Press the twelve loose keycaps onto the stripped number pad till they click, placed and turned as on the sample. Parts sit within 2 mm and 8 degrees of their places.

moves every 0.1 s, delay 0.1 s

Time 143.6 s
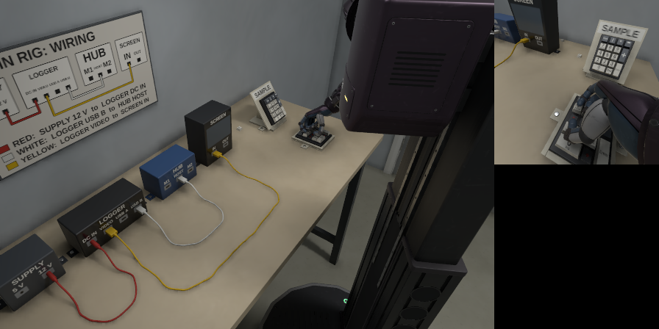C539 R561674509480585451417513555015t514520590i514559591m505537562r492534555l482533550e610587478

R500501500
R500500500
R499497499i499501501
R498493498
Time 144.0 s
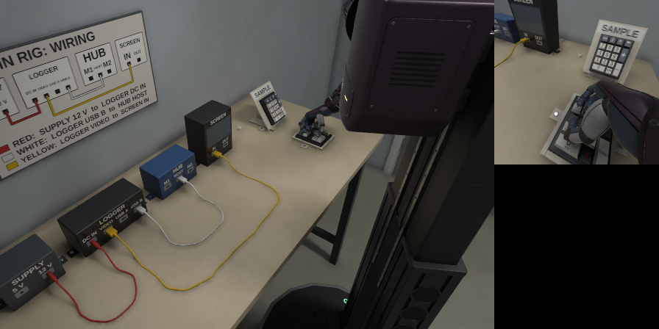C539 R561673509480585451418513555015t514520590i514559591m505537562r492534555l482533550e611587478

R498493498
hold
hold
hold
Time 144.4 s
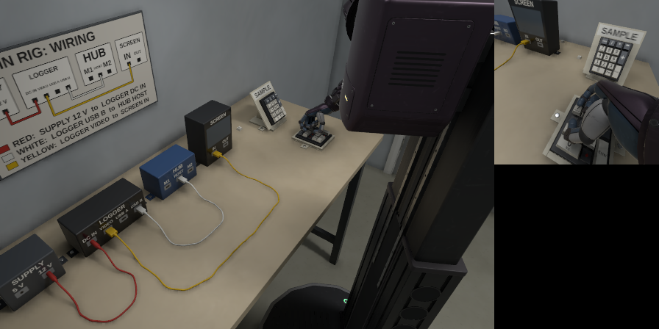C539 R561672509480585450418513555016t514520590i514560592m505537562r492534555l482533550e612585478

R501503498499500499500
R503506497
R503508496
R501509496
R501510495
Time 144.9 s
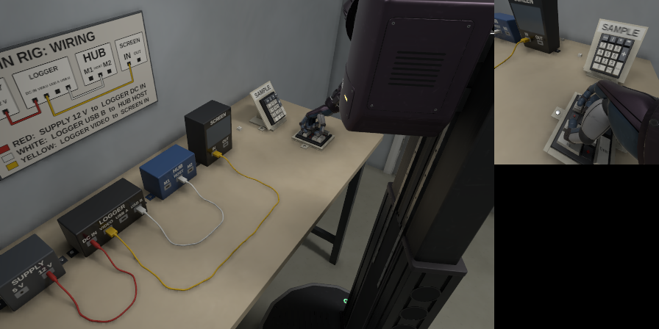C539 R561674508480584450418514555016t514520590i514559591m505537562r492534555l482533550e611587478

R501512494i500500501
hold
Ri499501503
Ri499501504
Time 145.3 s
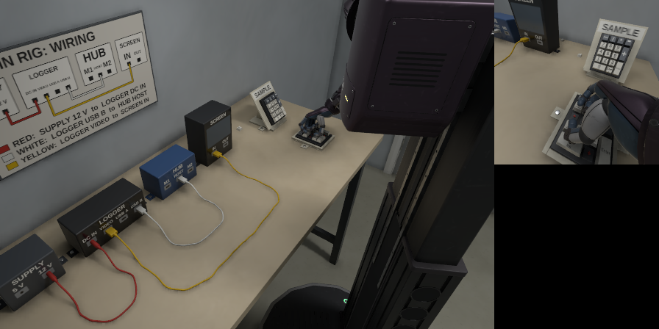C539 R561674508479585451418512556015t514520590i515558589m505537562r492534555l482533550e610588477

hold
Ri498502505r500500501
R502503494501499497500
R502491494506498495500i498503506
R502479494511498495500
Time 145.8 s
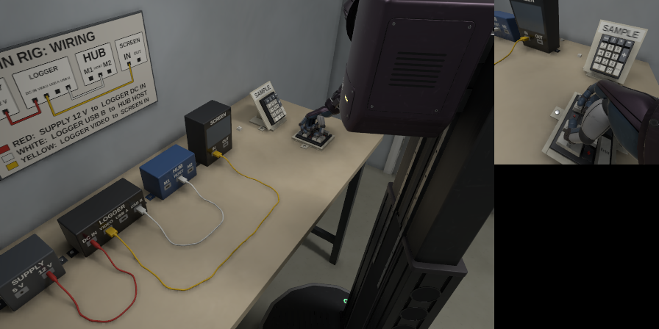C539 R561674508481586454418511555015t514520590i514559591m505537562r492533556l482533550e611588477

R499471496513498496500i499501503
R498469497513499496500i500499498e519468501
R496473497511499497500i501498497e517482492
R493477499511499497500e516497482
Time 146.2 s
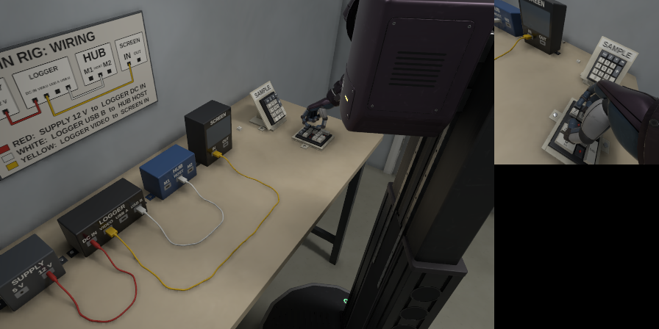C539 R562663508488595470417507555016t514520590i514560593m505537562r492534556l482533550e621574477

R490478501511500497500e514505479
R484478503512500496500e508509483
R476480506512500496500e501519484
R466485509512501495500e489537483
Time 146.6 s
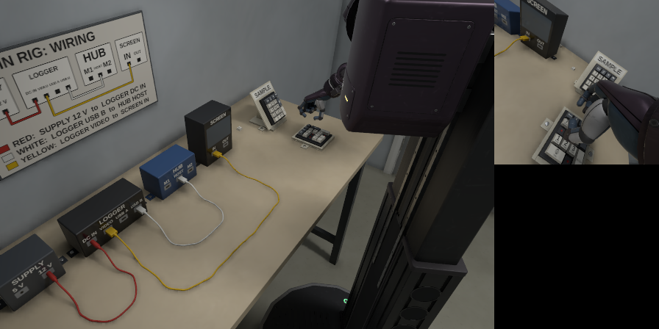C539 R556655509492598485417502555016t514520590i514559592m505537562r492534556l482533550e625577469

R456492512511502495500e476547489
R448496514509502494500e465544501
R444498516508502494500
R444498516508502494500
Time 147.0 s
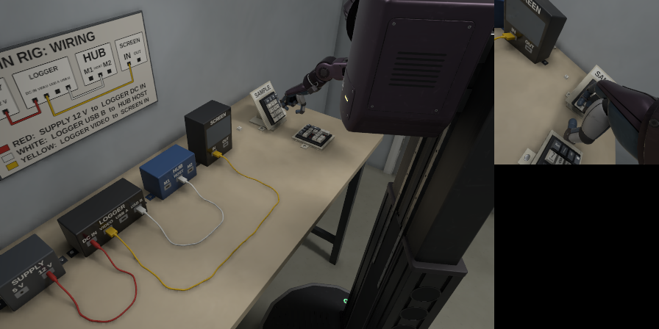C539 R541653514498600496418501557016t514520590i514559592m505537562r492534556l482533550e617591467

R444499515509502494500
R443498514509502495500
R443498515508502495500
R444500515508502494500
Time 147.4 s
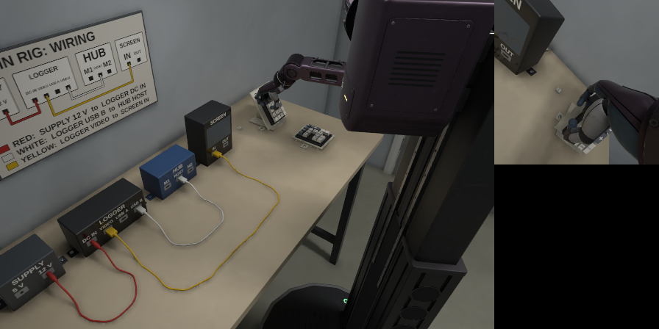C539 R520652521505600506420500560016t514520590i514559592m505537562r492534556l482533550e598601474

R444504515508502494500
R452514512507502495500
R466530508505501497500
R482539503
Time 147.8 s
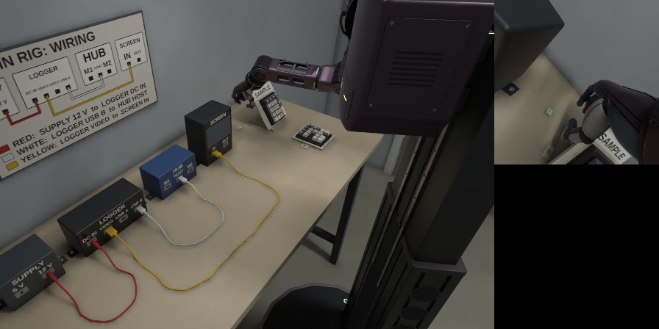C539 R499658527513598516422501562016t514520590i514559592m505537562r492534556l482533550e572606478

R494538501
R501532501
R504527501
R503519501
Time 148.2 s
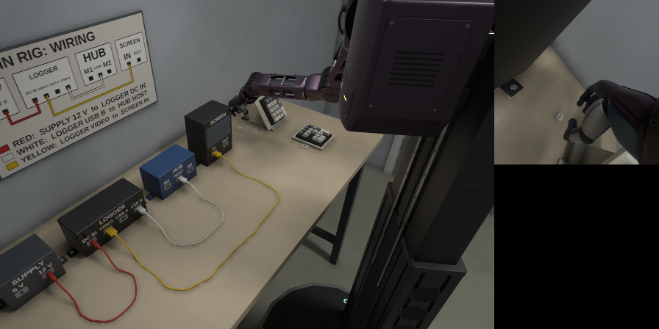C539 R497669528514598516422500562016t514520590i514559592m505537562r492534556l482533550e567608475

hold
R500503499
hold
hold
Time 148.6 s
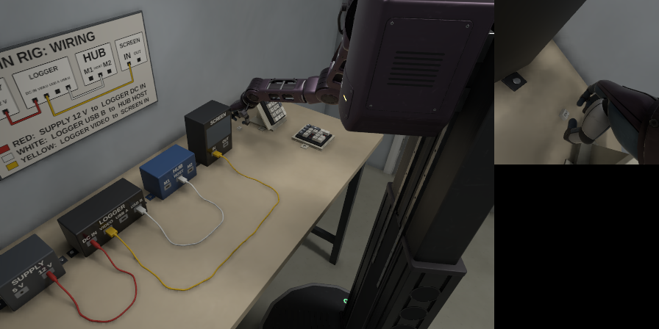C539 R498673529513598516422500562016t514520590i514559592m505537562r492534556l482533550e565609475

hold
hold
R501499499
hold
R501499499
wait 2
R500510502497500502500
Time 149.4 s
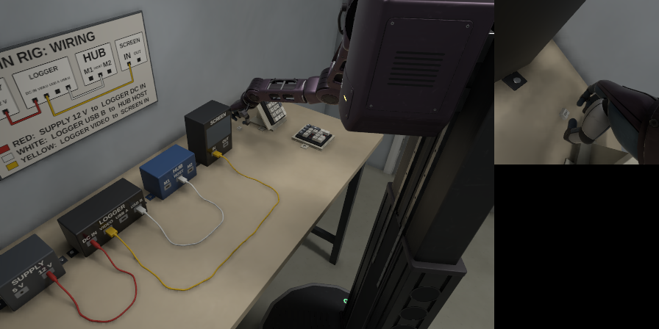C539 R498673529513598516422500562016t514520590i514559592m505537562r492534556l482533550e565609475

R500519504494500504500
R500521505495500504500
R500517503
R500510500
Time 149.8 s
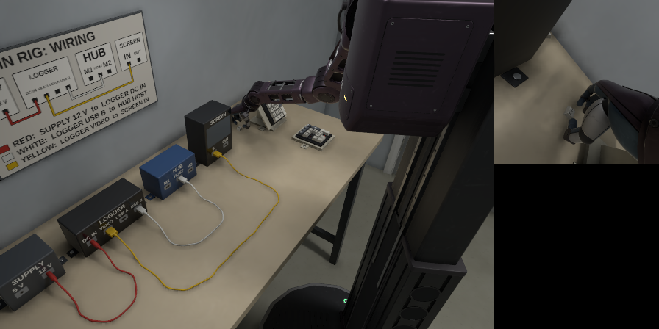C539 R498680530509599511422500562016t514520590i514559592m505537562r492534556l482533550e561608476

R500504499500500501500
hold
R501499499
hold
